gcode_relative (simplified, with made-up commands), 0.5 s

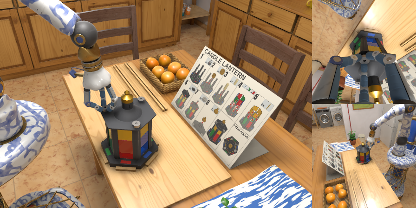R 305 -248 205, 6 -13 -99, 96 -27 10, 17, tips 0 -15 143, 15 5 144, -16 10 146. Base. Camera -148 -806 763, 63 48 -61, 62 -78 3

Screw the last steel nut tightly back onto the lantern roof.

G91 G1 X-0.3 Y-0.5 Z0.0 A6.9 B-4.9 C-59.1 S2.0
M100 (thumb) 0.0 -1.3 1.2
M100 (index) 0.3 0.9 0.3
M100 (middle) 0.8 -0.7 -1.3
